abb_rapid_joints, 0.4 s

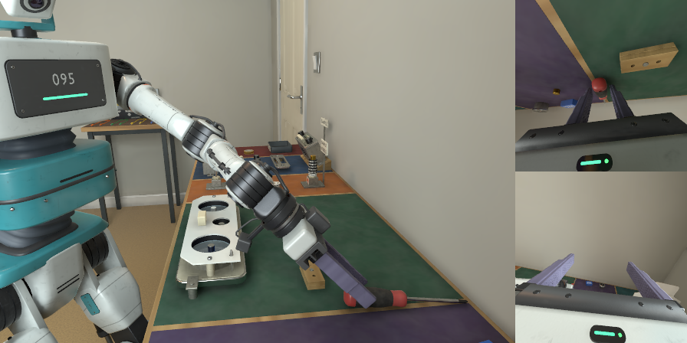R joints 40 53 26 139 -103 83 17, 428 -273 496, 91 41 -7, 42 -90 11, 128. L joints 62 -4 -68 52 11 -72 78, 707 26 29, 69 17 -71, -32 94 -8, 42. Torso joints 338. Base. Camera 737 -504 395, -35 89 -29, 93 36 -3
T_ROB_R: MoveAbsJ [40.0,53.3,26.2,139.2,-102.8,82.8,16.8], vmax, fine, tool0;
T_ROB_R: g_MoveTo 128.0;
T_ROB_L: MoveAbsJ [62.0,-4.0,-67.6,51.7,11.4,-72.1,78.0], vmax, fine, tool0;
T_ROB_L: g_MoveTo 42.3;
Set_torso [338.3];
Set_base [0.0,0.0,0.0];

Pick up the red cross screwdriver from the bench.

T_ROB_L: MoveAbsJ [62.1,-4.9,-67.4,48.4,11.4,-69.4,77.5], vmax, fine, tool0;
T_ROB_L: g_MoveTo 2.3;
Set_base [-0.1,-0.1,0.0];
